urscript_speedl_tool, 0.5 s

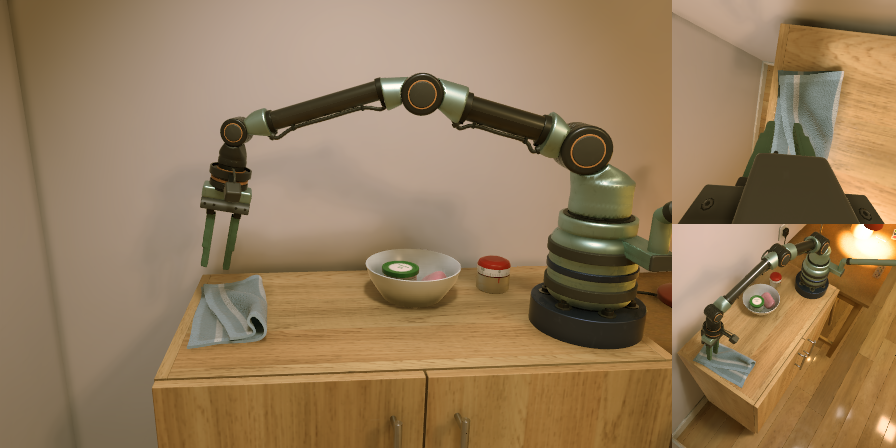R -213 321 897, -22 98 2, 96 21 16, 26. Camera 409, 0 27 96, 100 0 0

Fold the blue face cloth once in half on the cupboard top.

speedl(in_tool([-0.118, 0.020, -0.009, -0.15, -0.13, -1.11]), a=5)
rq_move(171)
